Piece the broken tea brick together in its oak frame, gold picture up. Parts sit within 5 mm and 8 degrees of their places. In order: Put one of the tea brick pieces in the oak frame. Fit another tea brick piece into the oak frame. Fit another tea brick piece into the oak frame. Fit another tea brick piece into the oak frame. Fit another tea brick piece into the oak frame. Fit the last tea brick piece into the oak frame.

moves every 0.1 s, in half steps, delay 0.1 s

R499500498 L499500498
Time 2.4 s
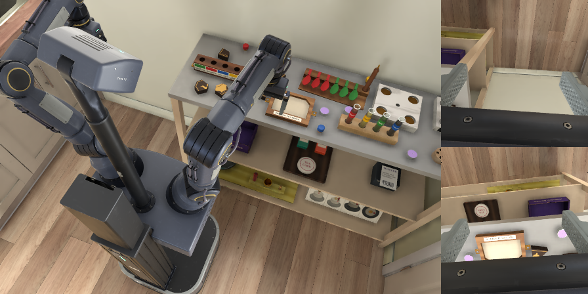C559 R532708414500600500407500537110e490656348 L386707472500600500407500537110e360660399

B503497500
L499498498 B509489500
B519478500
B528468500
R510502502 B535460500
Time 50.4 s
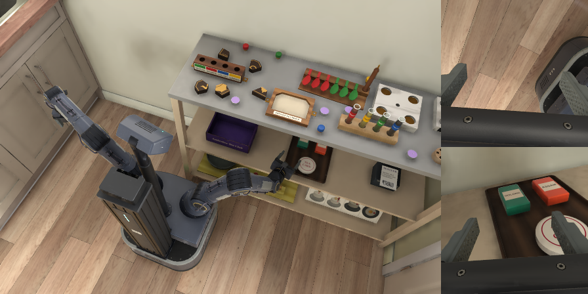C559 R592867458557524579581500442085e517791388 L315841487500600500600500502110e371783432

hold
R509502509498500501497
R519506524496496502496
R534512548493492504500e543528487
R549516569490490507500e562542486
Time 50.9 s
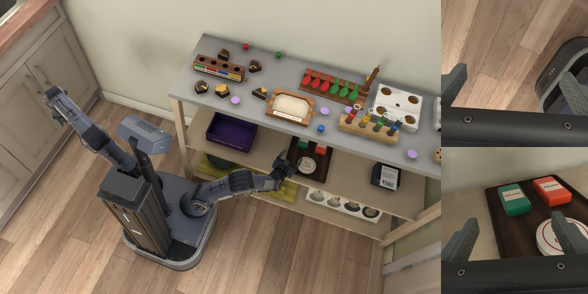C559 R595868461555526579582500443084e519792387 L315841487500600500600500502110e371783432

R561522588488488508500
R566526599489488505500
R561532597491492505500
R551534586493496504500
R533534560
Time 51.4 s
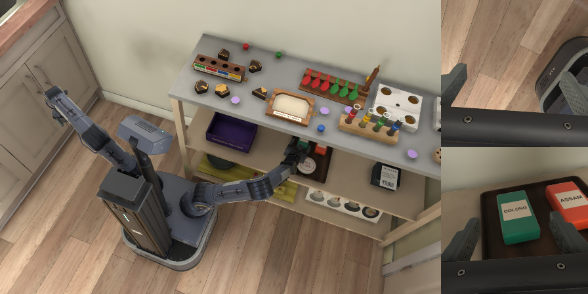C559 R610875485546536581587500451081e540807387 L315841487500600500600500502110e371783433

R516532532498498501500 L499500498
R506530512
R502528504500500500500
R500524500
R500520500500500500497
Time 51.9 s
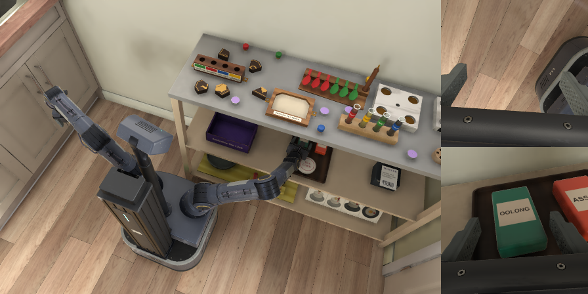C559 R614884491545537581588500452081e549817392 L315841487500600500600500502110e371783432

R500510500500500500496
R499502498
hold
hold
R500498500500500500497
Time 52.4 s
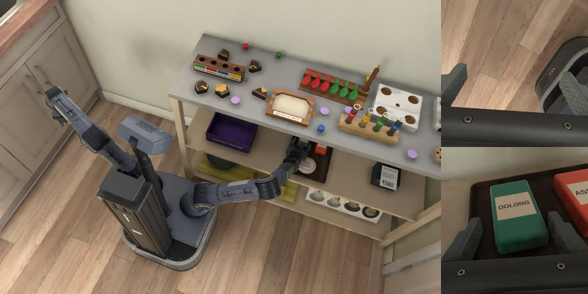C559 R614886491545537581588500452077e550818393 L315841487500600500600500502110e371783432

hold
R498498501500500500497
hold
R497498499500500500497
hold
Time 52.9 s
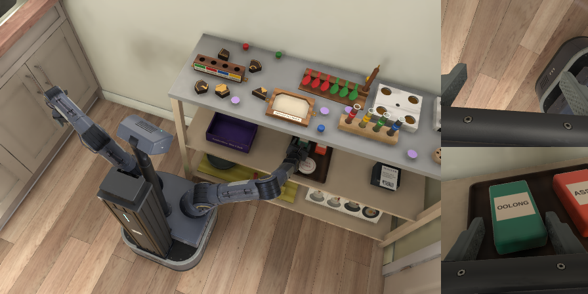C559 R615886491545538581587500451069e550818393 L315841487500600500600500502110e371783432

R496498500500500500497
hold
R492498502500500500497
hold
R490498503501500502497
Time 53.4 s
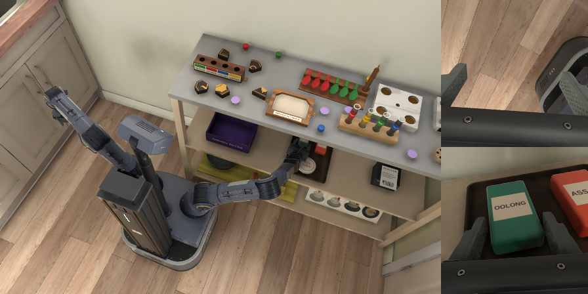C559 R615886491545537581587499451065e550818393 L315841487500600500600500502110e371783432

hold
hold
hold
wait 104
R488498504501498502515
hold
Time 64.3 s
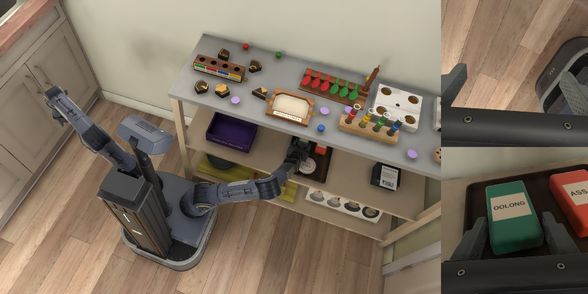C559 R615886491546537581587499451063e550818393 L315841487500600500600500502110e371783432

hold
hold
hold
hold
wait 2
R499486498
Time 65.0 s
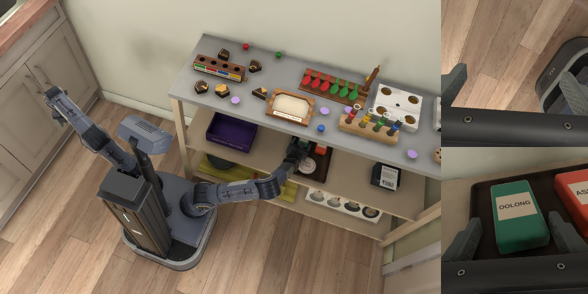C559 R614886491545538581588500452078e550818393 L315841487500600500600500502110e371783432

R499472498
R497460495e486482487
R493456486e479476481
R480456461502502499500
R465458437504504495500
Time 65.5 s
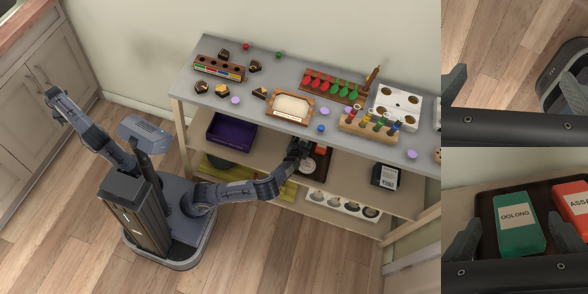C559 R613879490545538581588500452078e547814390 L315841487500600500600500502110e371783432

R446460413508506494500
R435466399511508495532
R430470390512510494500
R431474387512510492500
R436478380510508493500
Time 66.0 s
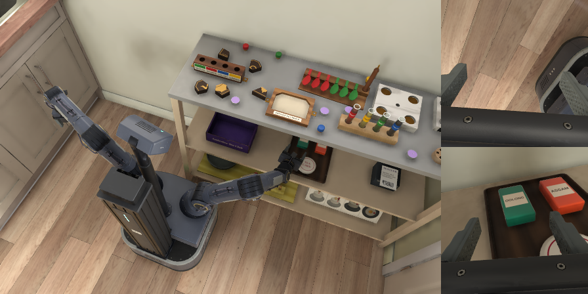C559 R599870467551530581584500446088e526797385 L315841487500600500600500502110e371783432

R448484376509502495500
R457494372507496496500
R461506376504494498500
R469532388504492498500
R481560406504492498500
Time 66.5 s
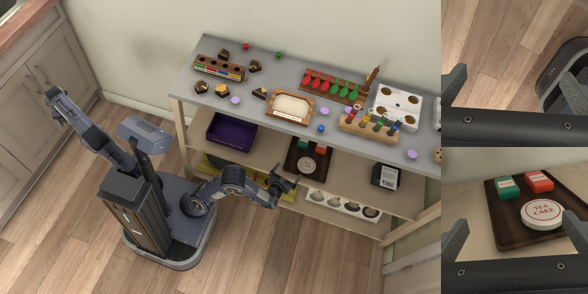C559 R585867435554522581583500445110e511788389 L315841487500600500600500502110e371783432

R495596433504492498500
R500622453504492498500
R502632474504494498500
R501634488502494499500
R496634497e571622437
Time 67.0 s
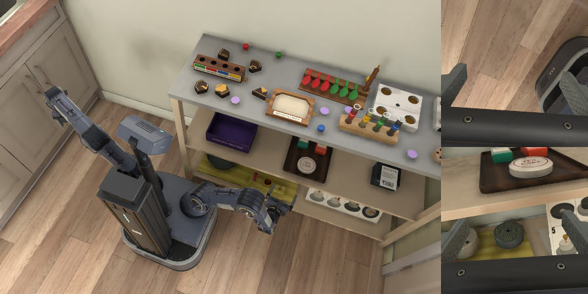C559 R583892419549518585587500450110e531807369 L315841487500600500600500502110e371783432

R489636501502498499500
R483632502
R476634506
R471630510499500498500
R466632513500500496500
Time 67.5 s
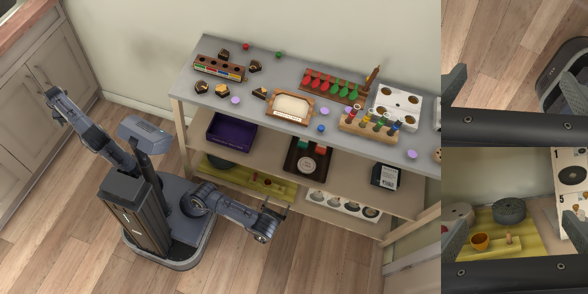C559 R580927419547516587588500452110e547841356 L315841487500600500600500502110e371783432

R463632515498502492500
R459630517497502490500
R455628518495502489500
R455622521495504489500
R450624526496506488500
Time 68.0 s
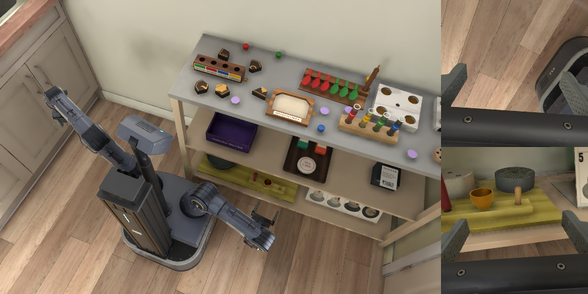C559 R570961424549514586587492451110e548878353 L315841487500600500600500502110e371783432

R447620532497508490500
R452602543498510492500
R460588554498512492500
R480558562499510494500
R500528561499508498500
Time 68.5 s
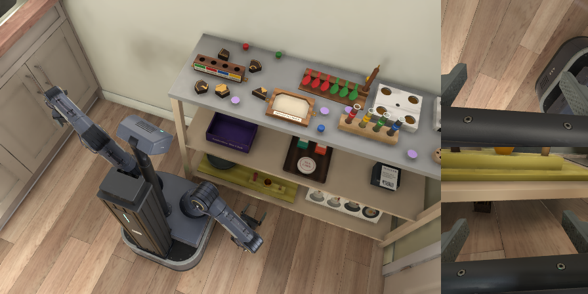C559 R558991434557510582582483445110e538912361 L315841487500600500600500502110e371783432

R509510552499506498500
R508504537500506500500
R505502518
R501500506
hold
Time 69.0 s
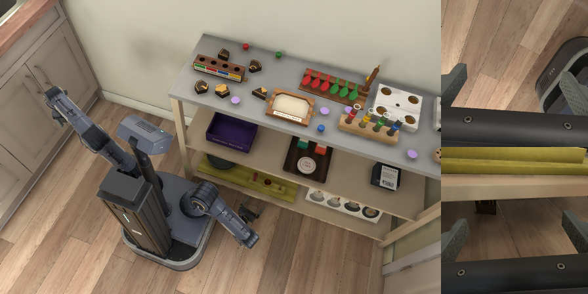C559 R559995445561509578578482441110e536919367 L315841487500600500600500502110e371783432

hold
R500504500 L500504500
R500514500e498516496 L500514500e500516500
R500524500e500526496 L500526500e500528500
R500524500e500526496 L500524500e500530500
R500512500 L500514500e500516500
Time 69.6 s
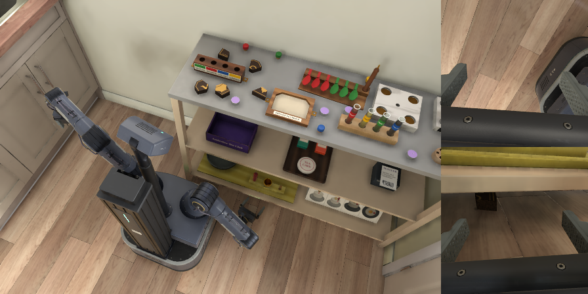C559 R559998445561510578579482441110e535922367 L315844487500600500600500502110e371786432

L500504500
hold
hold
hold
R504500512
R510502524
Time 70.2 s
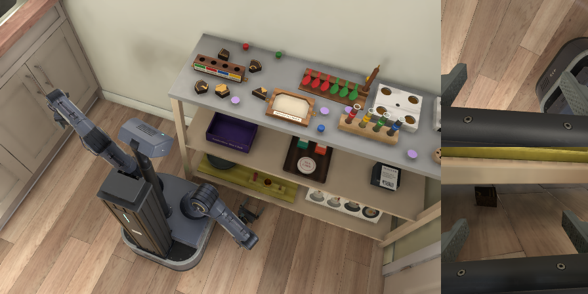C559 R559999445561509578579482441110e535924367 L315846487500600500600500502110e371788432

R517502545
R522504561
R524502569
R528504571499498498500
R528502571
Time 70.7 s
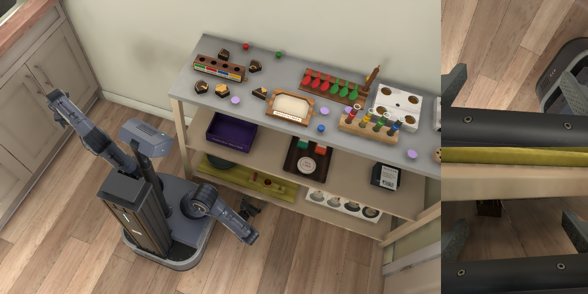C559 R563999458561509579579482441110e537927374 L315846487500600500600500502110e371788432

R525502566
R519502551
R515500537
R511500530
R508500525
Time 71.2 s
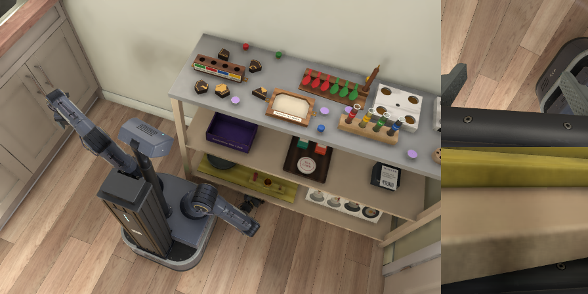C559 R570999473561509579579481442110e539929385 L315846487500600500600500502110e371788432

R506500521
R506500517
R505500511
hold
R500498500
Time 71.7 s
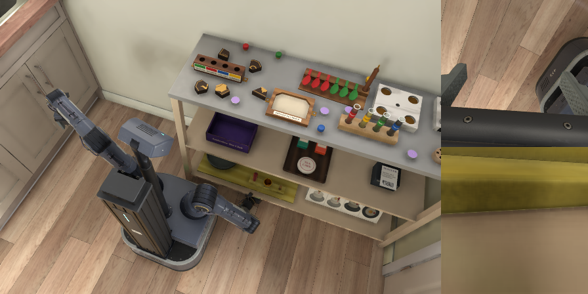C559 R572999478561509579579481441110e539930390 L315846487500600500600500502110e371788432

hold
R500498500
R503498505
R506498508
R508498507
R510500506
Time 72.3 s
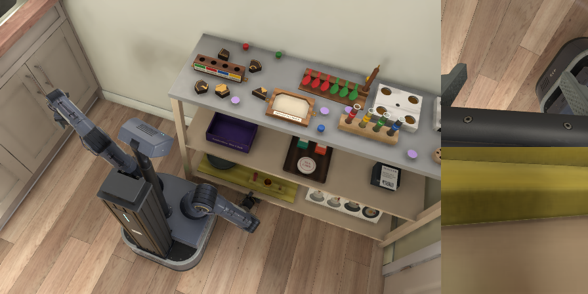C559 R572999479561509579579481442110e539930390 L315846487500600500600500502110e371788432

R512500501
R514498497
R517498494
R519498493
R519500493
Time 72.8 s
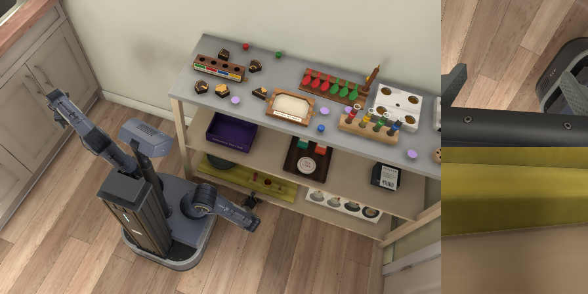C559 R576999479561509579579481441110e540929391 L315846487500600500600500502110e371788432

R520500492
R525498492
R532498488
R533498485
R532500484
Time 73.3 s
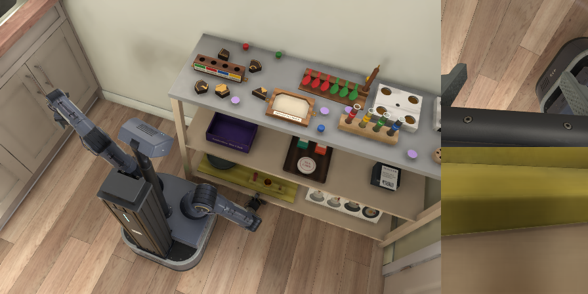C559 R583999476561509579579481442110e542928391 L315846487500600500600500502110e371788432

R534500483
R533498481
R529498478
R528498476
R526500476
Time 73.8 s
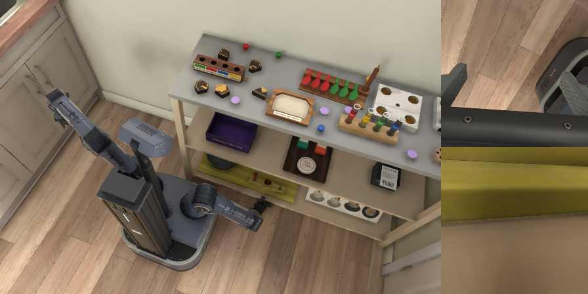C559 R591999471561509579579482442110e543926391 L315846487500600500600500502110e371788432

R527500473
R525498474
R525498474
R521498476
R516500478
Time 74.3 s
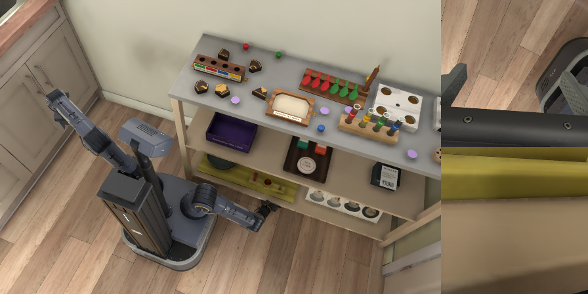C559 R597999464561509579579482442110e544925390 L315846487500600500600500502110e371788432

R502498486
R483498489
R466498477
R456498462
R448498446
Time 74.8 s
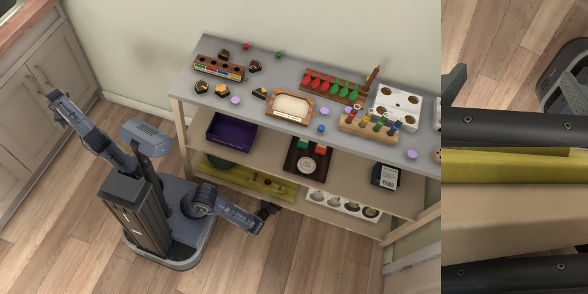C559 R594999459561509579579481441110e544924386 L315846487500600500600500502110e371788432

R446498438
R448496434500500500500
R453494439
R466496455
R478498471
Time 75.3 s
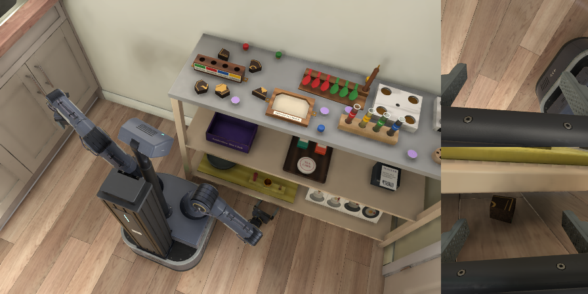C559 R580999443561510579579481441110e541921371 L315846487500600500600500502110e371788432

R491498487
hold
hold
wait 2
R508502512498500501500
R523504527497500504500
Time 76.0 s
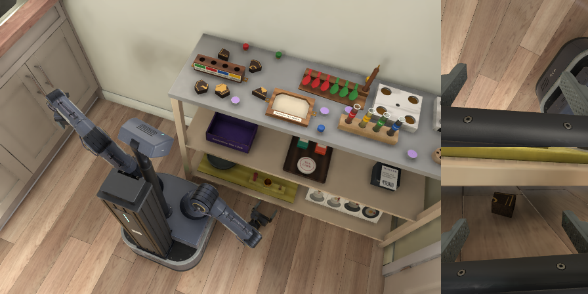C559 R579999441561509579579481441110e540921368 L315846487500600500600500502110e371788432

R540506547496502505500
R553506563496502505500
R554506571496502506500
R554506571
R544504560497500504500
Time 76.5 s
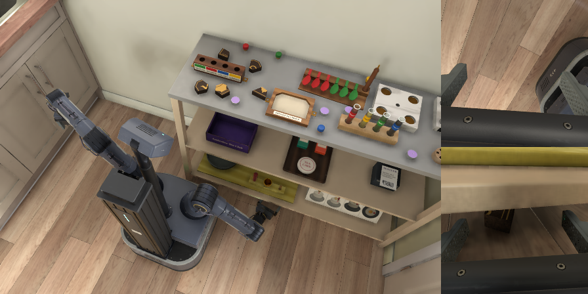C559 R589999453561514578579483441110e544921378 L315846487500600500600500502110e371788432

R534502548
R525498532
R518500522
R515498512
R514500502
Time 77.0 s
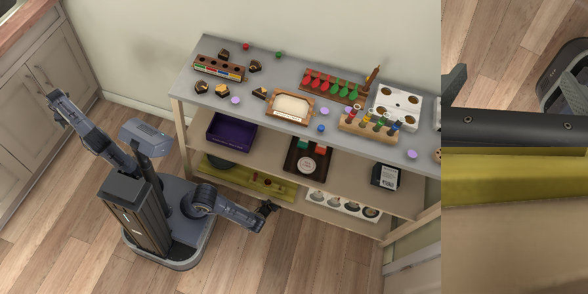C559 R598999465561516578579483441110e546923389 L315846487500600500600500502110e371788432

R515498494500502500500
R515498490500506500500
R517496485500510500500
R519498479500512500500
R522498473500516500500
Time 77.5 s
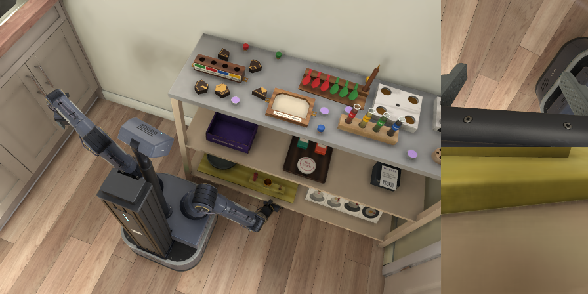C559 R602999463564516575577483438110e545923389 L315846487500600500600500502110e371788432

R527500468499520503500
R528498463500524504500
R530498458500526504500
R530500453500528504500
R529500451502530504500e493504486
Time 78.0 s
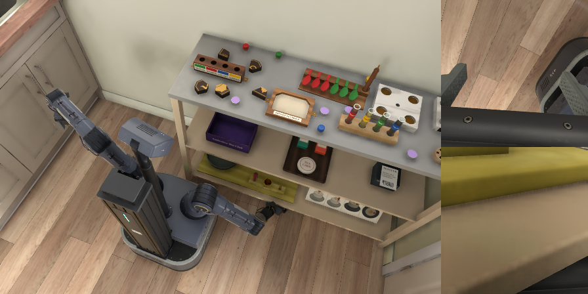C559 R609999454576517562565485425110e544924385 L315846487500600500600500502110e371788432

R526502446503530505500
R524502443503532505500
R522504442501532506500
R519504441503532505500
R522502442502532504500
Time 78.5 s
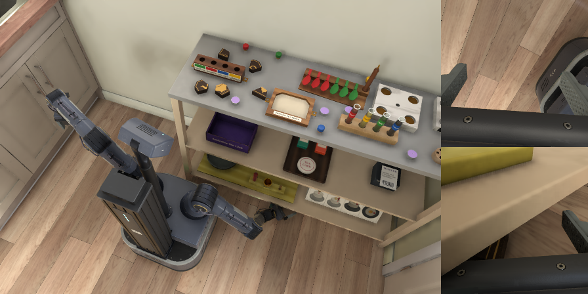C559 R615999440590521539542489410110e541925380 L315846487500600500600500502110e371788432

R523500443501530502500
R524498441501530502500
R520498438500530500500
R516498435500532500500
R512500435500532500500
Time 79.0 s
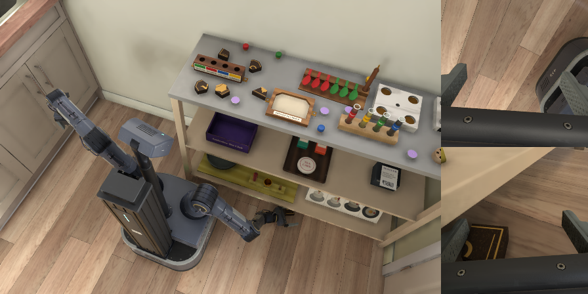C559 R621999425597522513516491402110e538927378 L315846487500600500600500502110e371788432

R505500435500532500500
R498498436499530498500
R490498437500530500500
R486500438500530500500
R483498446500526500500
